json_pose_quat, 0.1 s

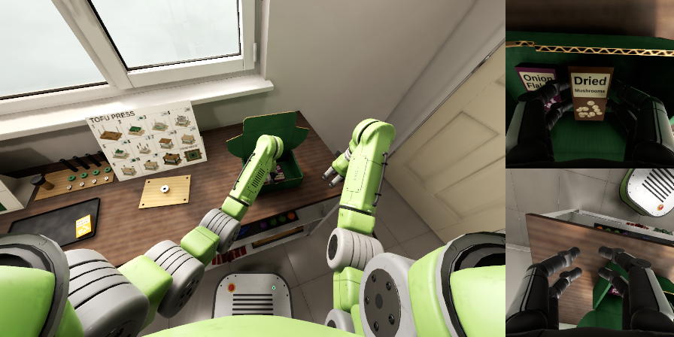R 478 -321 139, 9 2 -100, -52 85 -3, 27, tips 18 -21 147, 18 21 147, -18 21 146, -18 -21 147. L 566 -47 32, 20 5 -98, -22 98 0, 52, tips 19 34 146, 18 -34 146, -18 -34 146, -18 34 146. Base. Head 0 54. Camera 107 -1 722, 59 0 -81, 0 -100 0
{"right": {"position": [0.478, -0.321, 0.139], "rotation": [0.045, -0.273, 0.961, -0.002], "gripper": 0.027, "thumb": [0.018, -0.021, 0.147], "index": [0.018, 0.021, 0.147], "middle": [-0.018, 0.021, 0.146], "ring": [-0.018, -0.021, 0.147]}, "left": {"position": [0.566, -0.047, 0.032], "rotation": [0.102, -0.108, 0.989, 0.012], "gripper": 0.052, "thumb": [0.019, 0.034, 0.146], "index": [0.018, -0.034, 0.146], "middle": [-0.018, -0.034, 0.146], "ring": [-0.018, 0.034, 0.146]}, "base": [0.000, 0.000, 0.000], "head": [-0.001, 0.943]}

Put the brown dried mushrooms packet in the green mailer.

{"right": {"index": [0.018, 0.021, 0.146], "ring": [-0.018, -0.021, 0.146]}, "left": {"position": [0.566, -0.047, 0.021], "rotation": [0.103, -0.108, 0.989, 0.011], "gripper": 0.037, "thumb": [0.019, 0.027, 0.145], "index": [0.018, -0.022, 0.144], "middle": [-0.018, -0.022, 0.144], "ring": [-0.018, 0.022, 0.144]}}
